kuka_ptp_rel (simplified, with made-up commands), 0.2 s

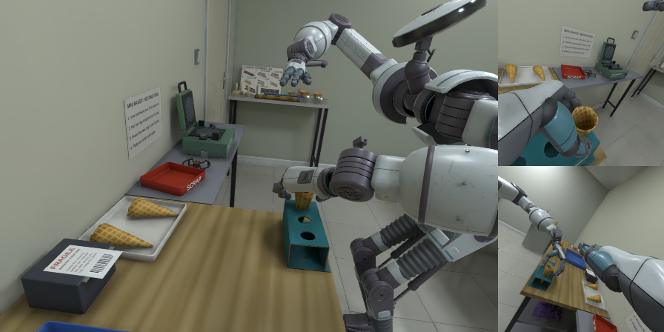R joints -13 131 54 130 141 -15 -31, 540 23 316, 10 39 -92, 22 89 40, 35, tips 72 128 92, 38 177 119, 6 190 126. L joints 120 99 -101 127 124 -39 5, 498 321 120, -21 -65 -73, -96 29 2, 64, tips 21 -16 153, 30 -100 155, 6 -100 154. Torso joints 401. Base. Camera 626 1049 494, 4 -92 -39, -99 -7 7

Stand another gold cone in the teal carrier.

L: PTP_REL {A1 0.38, A2 0.34, A3 0.72, A4 -0.61, A5 0.85, A6 -1.31, A7 -0.38}
L: GRIP(64.2)
